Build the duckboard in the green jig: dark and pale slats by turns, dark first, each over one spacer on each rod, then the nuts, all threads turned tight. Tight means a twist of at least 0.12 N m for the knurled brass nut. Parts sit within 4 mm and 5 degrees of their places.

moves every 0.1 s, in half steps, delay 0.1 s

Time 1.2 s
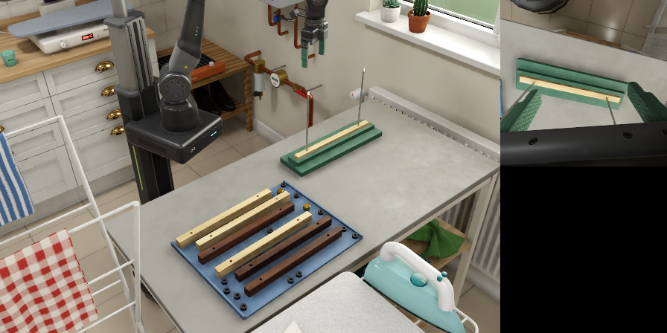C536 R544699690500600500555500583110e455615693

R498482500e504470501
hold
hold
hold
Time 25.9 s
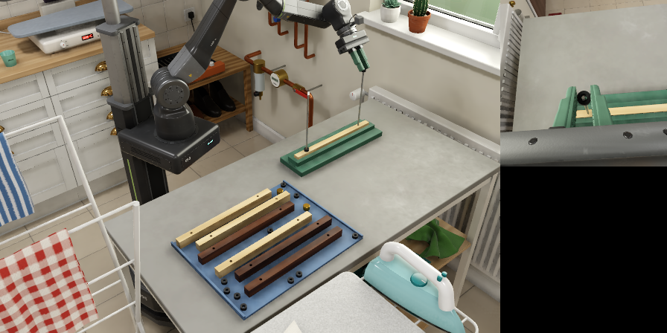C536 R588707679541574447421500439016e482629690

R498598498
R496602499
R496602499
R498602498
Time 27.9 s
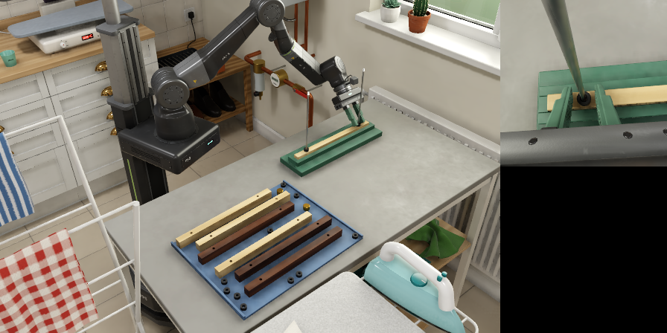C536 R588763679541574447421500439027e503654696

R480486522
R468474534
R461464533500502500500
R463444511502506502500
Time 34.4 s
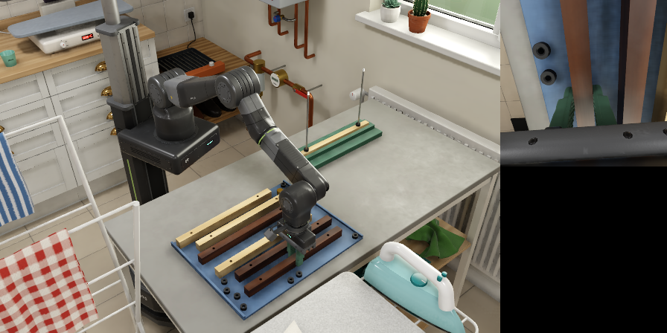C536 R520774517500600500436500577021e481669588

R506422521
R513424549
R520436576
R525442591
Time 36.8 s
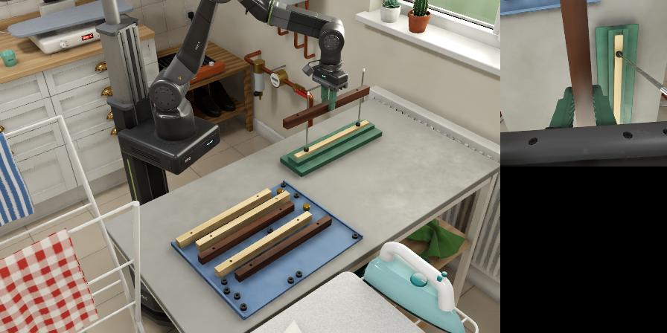C536 R552708629500600497438503579021e470617658

R526466601
R526466597
R525470591
R518478576500500498500
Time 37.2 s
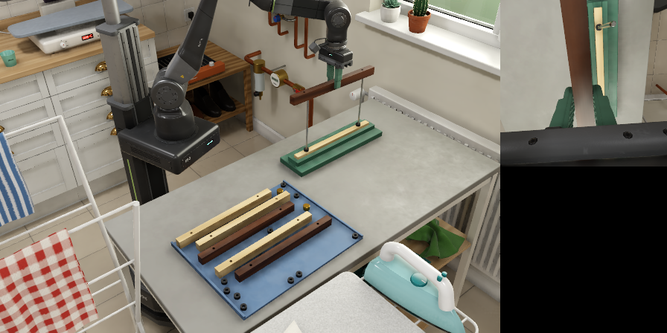C536 R558702648500600495439504579021e470617665

R513486559
R506498533
R503508516
R499508504
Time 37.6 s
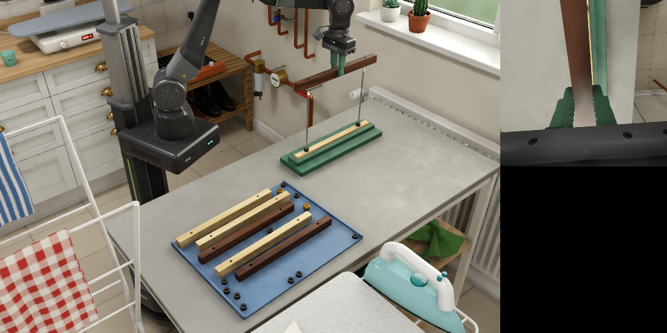C536 R562699661501600495439505579021e472618670

hold
hold
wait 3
R495498497
hold
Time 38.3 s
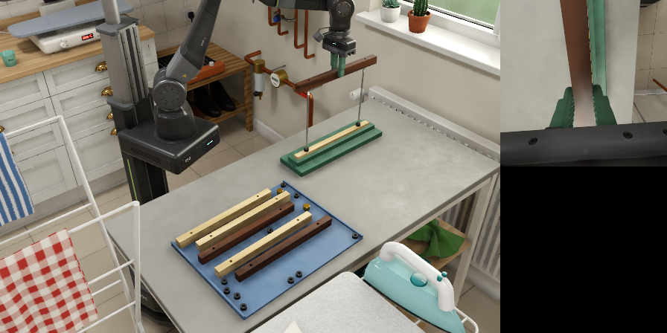C536 R562701661501600495439505579021e472618670

R495498497
hold
hold
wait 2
R498502500
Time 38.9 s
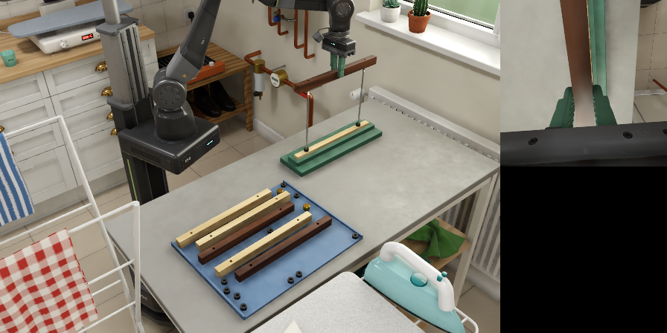C536 R562701661501600495439505579021e472618670

R498506500
R498508500
R496508499
R496508499
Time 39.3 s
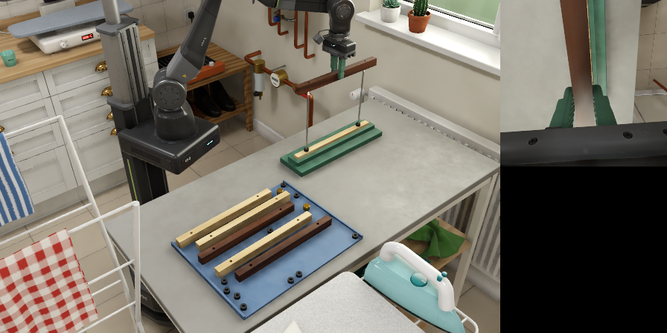C536 R562703661501600495439505579021e472618670

R496510499
R498508500
R496508501
R496508501
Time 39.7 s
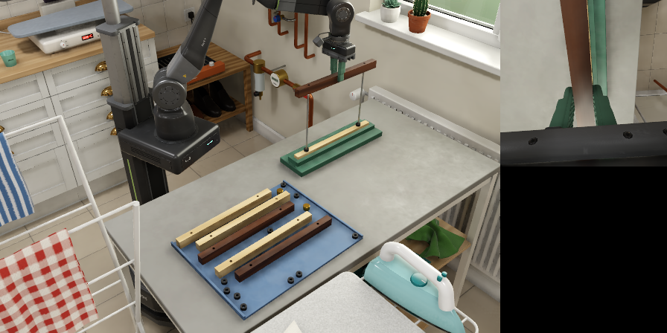C536 R562705661501600495439505579021e473619670

R496508501
R498508498
R498510498
R498508498
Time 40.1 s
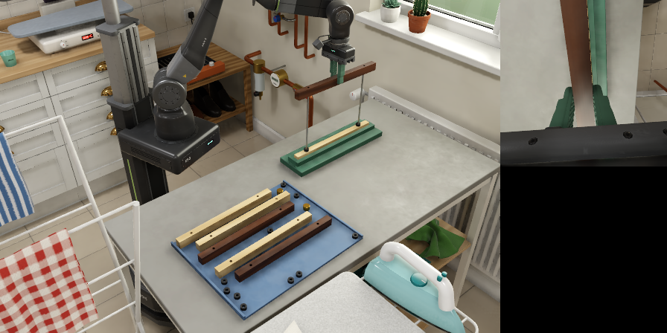C536 R562708661501600495439505579021e473619671

R496502501500500500500
hold
hold
hold
R498510498504500499500
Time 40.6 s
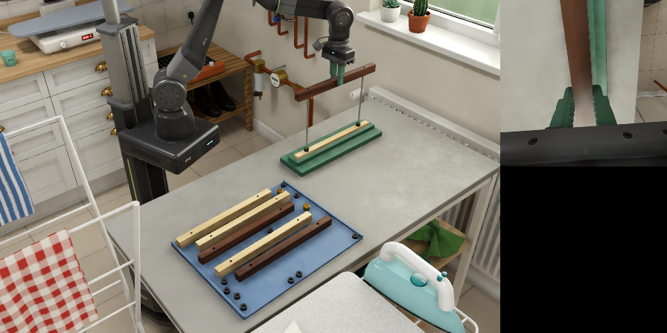C536 R562709661501600495439504579021e474619671

R497530496506500501500
R497558496506500501500
R498582498506500501500
R498600498
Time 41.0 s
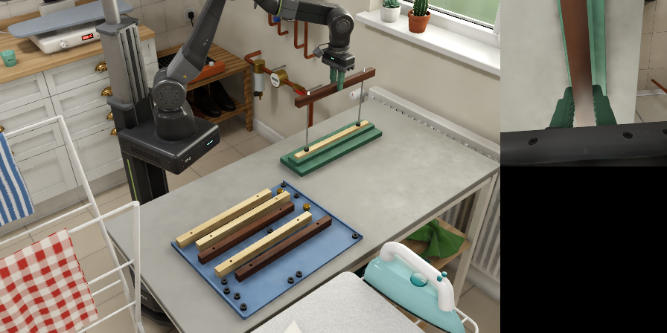C536 R562716661500600499439501579021e476621670

R498606498
R496608501
R496608501
R496598499
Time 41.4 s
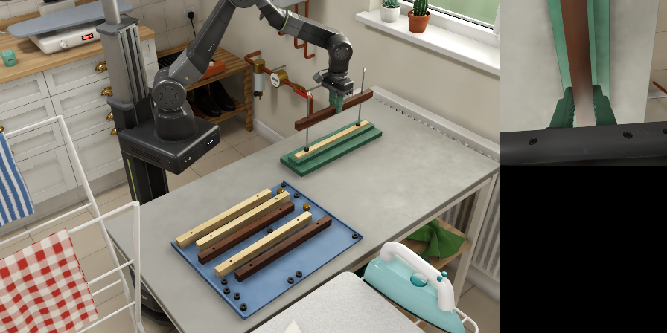C536 R562742661500600500439500579021e488630671

R496584499
R498558500
R498538500500500498510
R498518498
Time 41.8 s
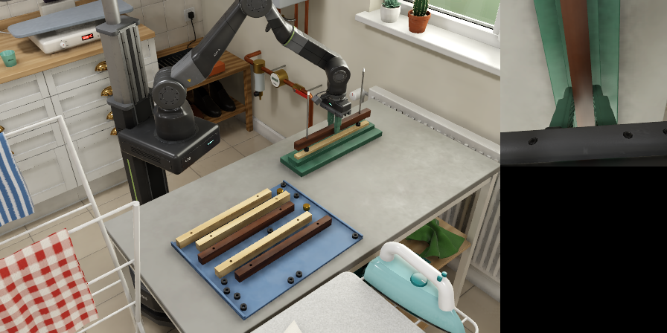C536 R562758661500600500439500579021e494636671

R496506499
hold
R498498500
hold
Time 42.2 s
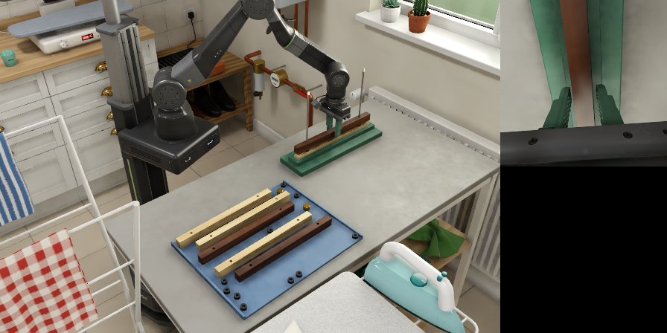C536 R562760661500600500439500579031e495637671

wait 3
R498484498
R498464498
R495434497500500502500
R494412489499498504496
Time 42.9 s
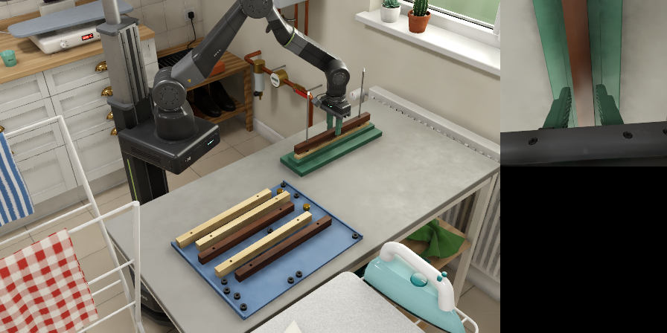C536 R562757661501600500439500579031e494635671

R489400472497496505500
R483406452495494505500
R478430425493492507500
R472456403492490510500
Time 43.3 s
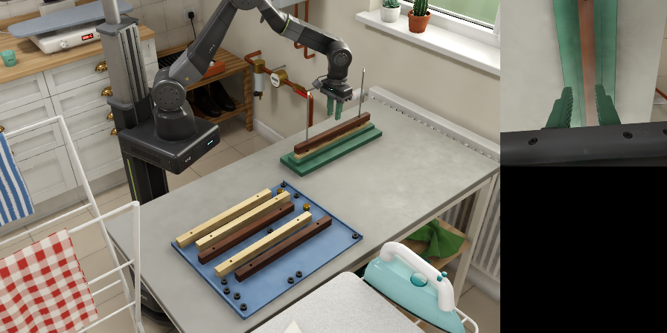C536 R560737655498600498437500578027e485627668

R470478392492490510500
R468492388490490510500
R468504388490490510500
R468510388490488512500
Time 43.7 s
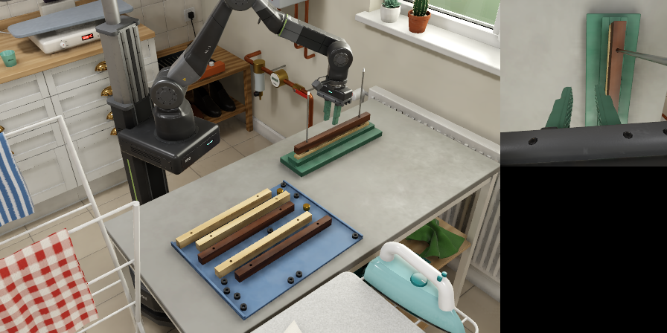C536 R554732633491599491431500573027e483626659

R468516388488488512500
R468520388486488511500
R468524390486488511500
R468526390486486511500
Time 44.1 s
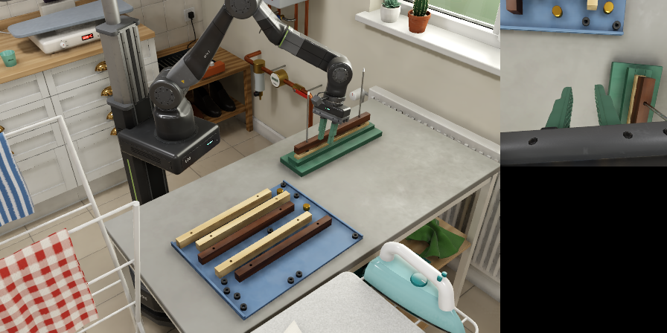C536 R548735608483597482425499566027e486629650

R470528390485486509500
R470528390485486509500
R470528390483486509500
R472530391483486509500
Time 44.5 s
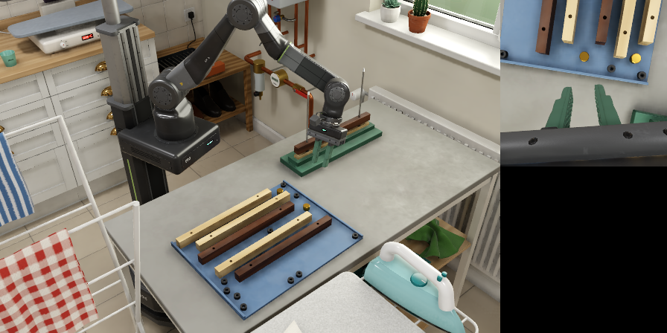C536 R541741584479593471419500558027e488634640

R472530391483488509500
R472530391485488509500
R472528391485486507500
R472528391485488507500
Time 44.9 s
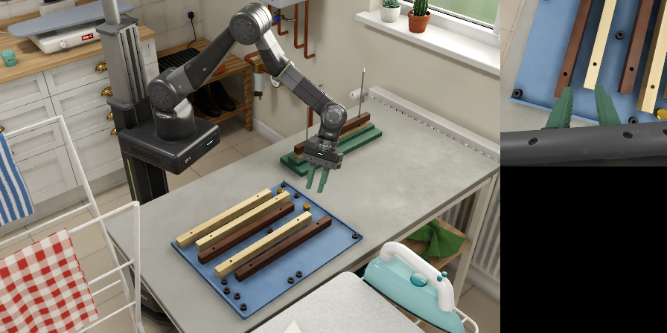C536 R535748561475588459414499551027e491641628

R472528391485488505500
R472530391485488505500
R473530393487488504500
R475530393487490504500
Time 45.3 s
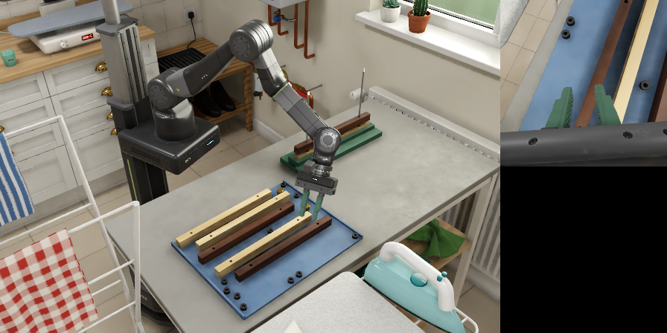C536 R529754537475582448410500543027e491649616

R475530393489490504500
R475528397490492502500
R480528412490494502500
R484526432492494501500
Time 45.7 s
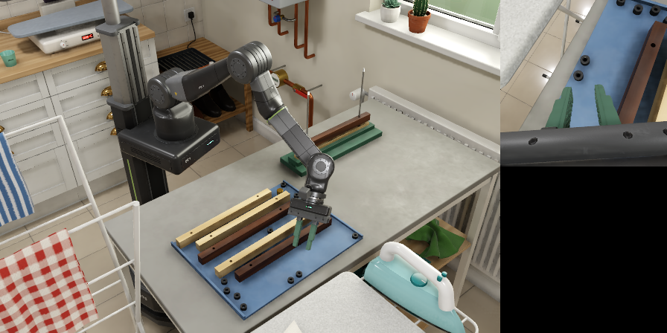C536 R524761514476577441407499537027e489660602

R491526461
R495522485
R502512498
hold
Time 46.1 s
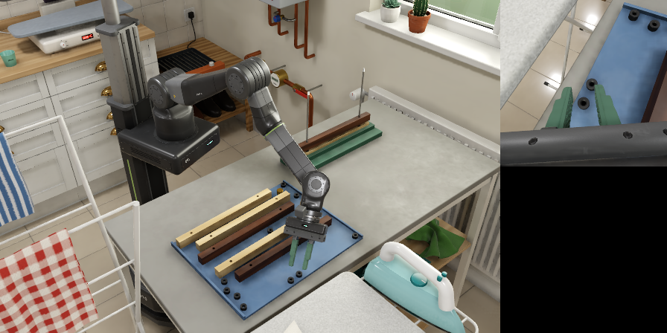C536 R521766503477575438406500535027e489667596

hold
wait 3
R501498504
hold
hold
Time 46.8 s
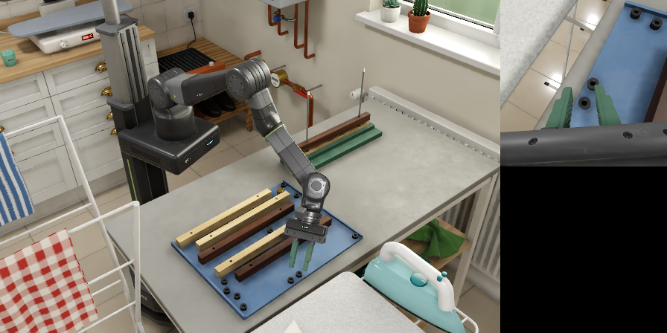C536 R522767503477575437406500534027e489668596

hold
R500510502
R500522502
R500528502
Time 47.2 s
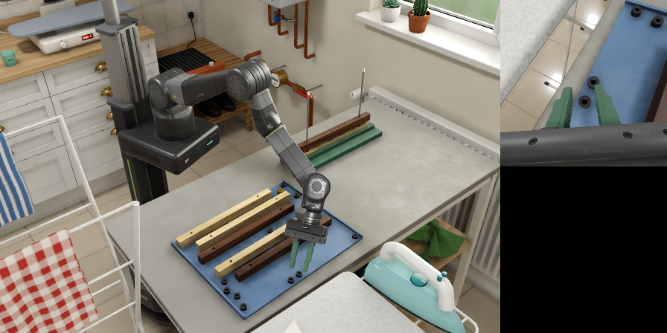C536 R522769504477575438406500534027e489670596

R498526502500500500473
R498518502
R498508502
hold
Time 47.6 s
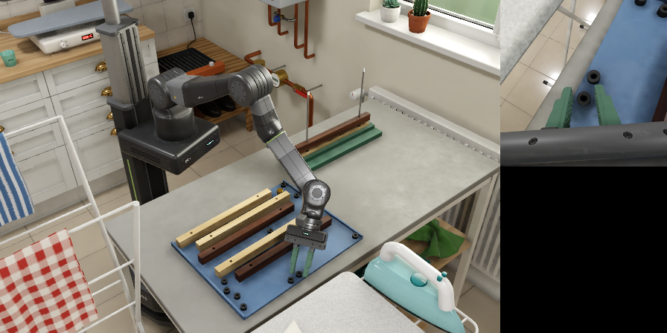C536 R522774504477575438406500535027e490672595

hold
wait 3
R500486500
R500468502
R500442512
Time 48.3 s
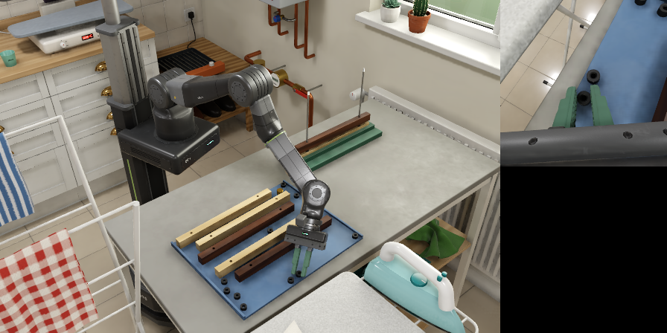C536 R522773504477575438406500534017e490672595

R501424528500498500500
R504420554500494500500
R506428576500490500500
R508438590500488500500
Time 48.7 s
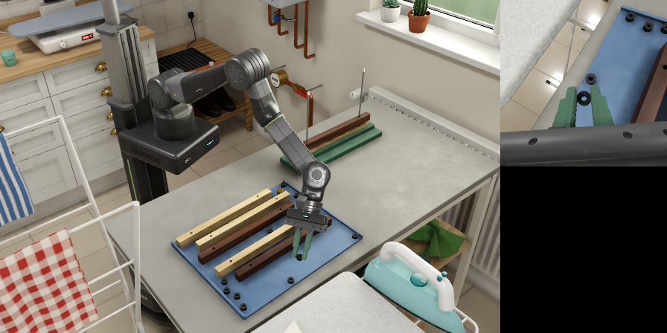C536 R522759510479575437405500532017e488659601

R509444594500486500500
R509446596500484500500
R507446596500482500500
R507446596500482500500
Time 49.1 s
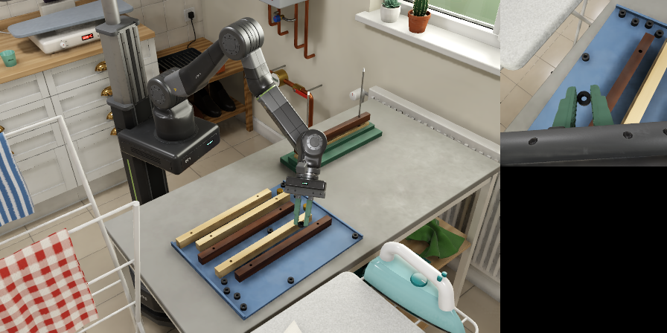C536 R525746529486574435402500522017e484642614

R509448598500482500500
R511450598502480500500
R509450598502480500500
R509450598500480500500
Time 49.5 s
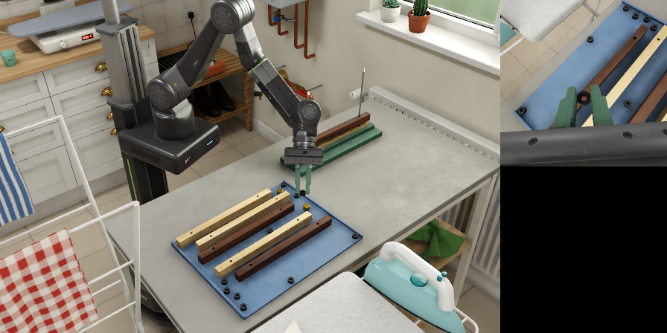C536 R527735550495574433400500507017e477629629

R510452600500478500500
R512454599500478500500
R512454599502478500500
R510456600502478502500
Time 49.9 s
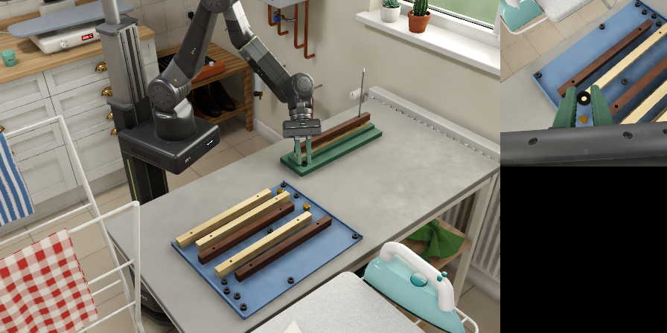C536 R530724574507574433401501489017e466616646

R510456600500480502500
R510456602500480500500
R510458602500480500500
R508458602502482500500
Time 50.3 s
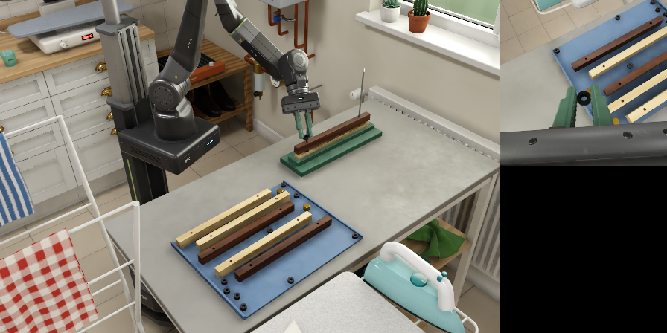C536 R532715593516574435403500476017e459611654

R511460604502482500500
R511462604500484500500
R510462602500484500500
R510464600502486500500
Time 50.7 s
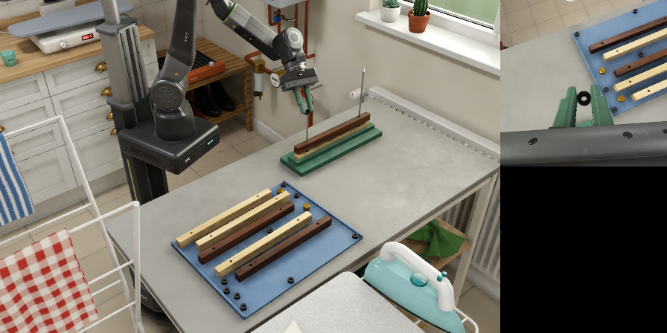C536 R534707616525574437407500463017e449607663

R509468594502488500500
R508476576500492500500
R506484556500494500500
R504498534
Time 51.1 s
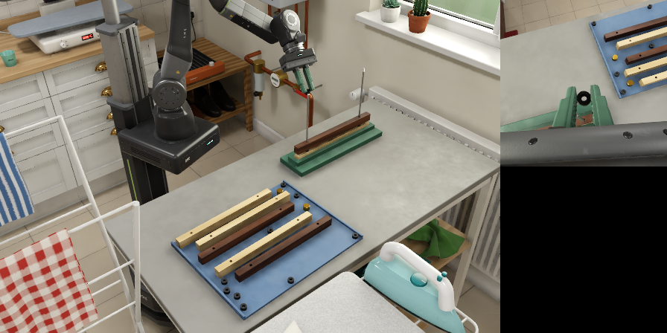C536 R536700636530574440411500455017e443606668

R501510516
R499510504
hold
hold
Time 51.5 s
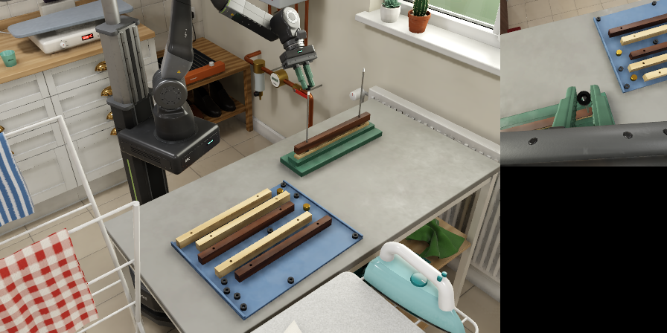C536 R537701641531574440411500454017e444606670

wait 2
R499500496
hold
R497500496
hold
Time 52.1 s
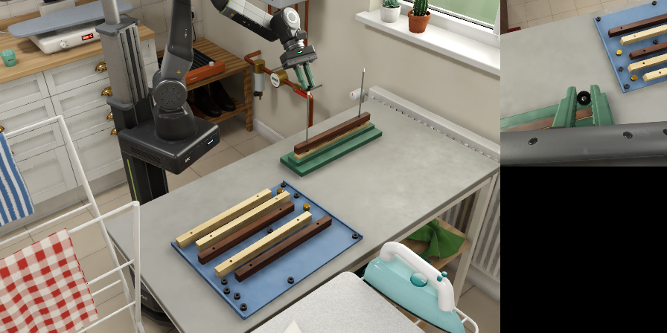C536 R537701640531574440411500454017e444606670

hold
hold
R500504498
R502512498
R500522498
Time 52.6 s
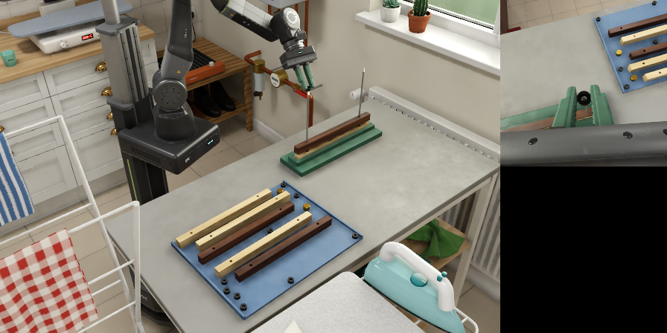C536 R537702640531574440411500454017e444606670

R498534498
R498562498
R500588500
R500602500
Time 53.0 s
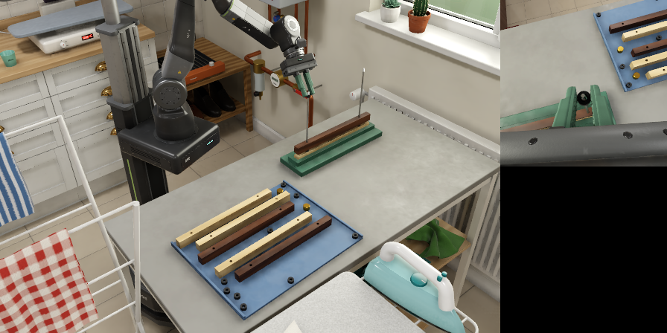C536 R537710640531574440411500454017e450608670

R498604498
R498604498
R498604500
R498596500
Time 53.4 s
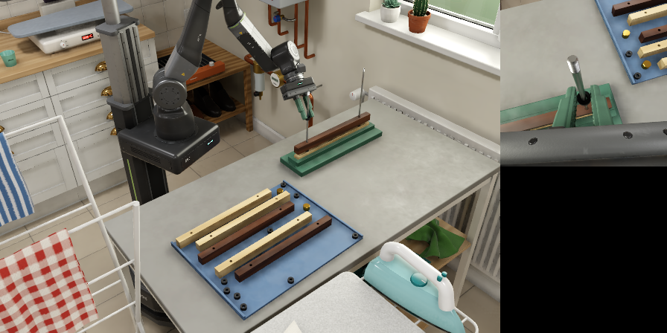C536 R537733640531574440411500454017e467615672

R498584498
R496560499
R496534501502500500510
R498516500
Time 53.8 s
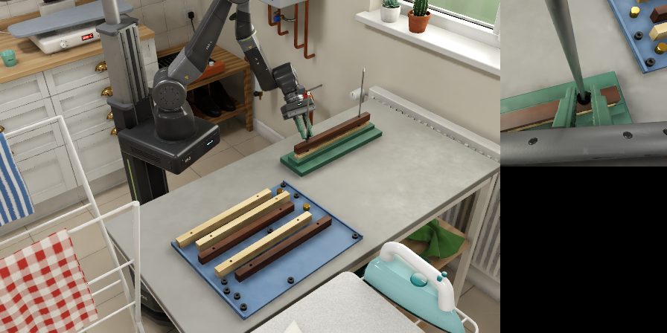C536 R537751640531574440411500454017e482625672

R498506498
R498502498
hold
hold
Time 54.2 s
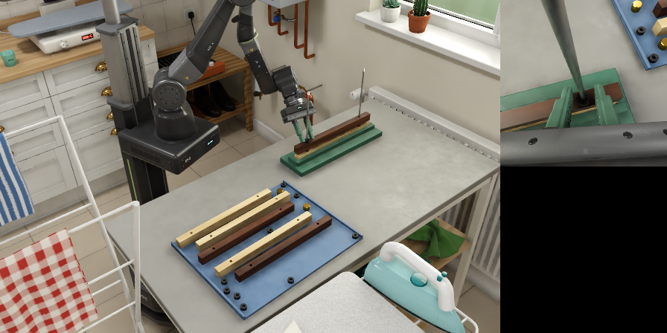C536 R537753640531574441411500454027e484626671

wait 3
R492492512
R484488523
R474482535
R466480535
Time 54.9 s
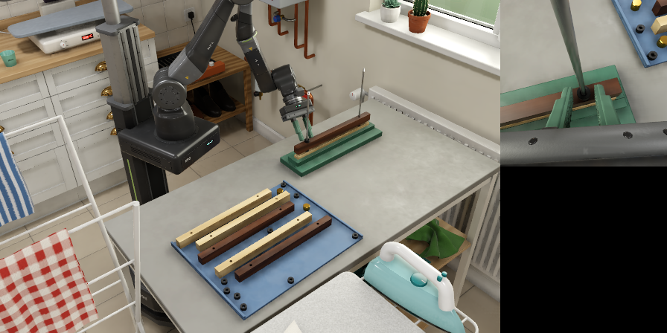C536 R536752642531574441411500454027e482625673

R451488509500504500500
R440498474500508500497
R432506441500512500500
R431510419500516500500
